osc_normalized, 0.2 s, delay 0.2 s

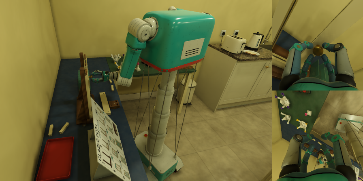R 412 -302 1221, 29 15 -95, -76 64 -13, 30, tips 0 -22 123, 22 0 123, 0 22 123, -21 0 123. L 408 394 971, 38 93 0, 4 -1 100, 37, tips 0 25 123, 25 0 123, 0 -25 123, -25 0 123. Base. Camera -631 833 1585, 64 -54 -55, -61 -79 7

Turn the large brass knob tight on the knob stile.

[0.000, 0.000, 0.000, 0.000, 0.000, 0.000, 0.52, 0.000, 0.000, 0.000, 0.000, 0.000, 0.000, 0.000, 0.000, 0.000, 0.000, 0.000, 0.000, 0.004, -0.004, 0.006, -0.236, -0.574, 0.003, 0.41, 0.000, 0.000, 0.000, 0.000, 0.000, 0.000, 0.000, 0.000, 0.000, 0.000, 0.000, 0.000, 0.000, 0.000, 0.000]
